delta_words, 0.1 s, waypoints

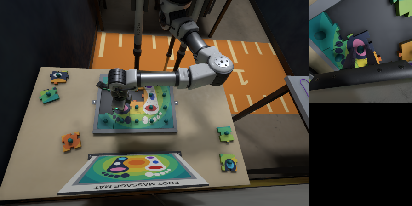R -74 678 302, -1 100 1, 14 -1 99, 27. Base. Camera 711, 11 89 43, 99 -12 0

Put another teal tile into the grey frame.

R up 3 away 1 open 9 B500500500
